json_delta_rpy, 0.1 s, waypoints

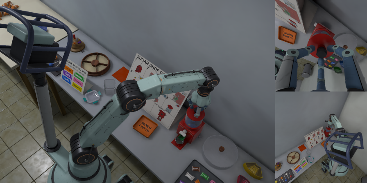R 487 -262 254, -2 -1 -100, 2 -100 1, 38, tips 0 -27 147, 23 14 147, -23 13 146. Base. Camera -220 -511 1324, 44 41 -80, 69 -72 1

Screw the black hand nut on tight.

{"arm": {"position": {"x": 0.2, "y": -2.4, "z": 0.2}, "rotation": {"roll": 0.6, "pitch": 0.3, "yaw": 37.9}, "grip": 0.26, "thumb": {"thumb_x": 0.0, "thumb_y": 0.9, "thumb_z": -0.9}, "index": {"index_x": -0.2, "index_y": -0.1, "index_z": 0.1}, "middle": {"middle_x": -0.1, "middle_y": 0.1, "middle_z": -0.1}}, "base": {"forward": -0.2, "left": -0.5, "turn_left": 0.0}}
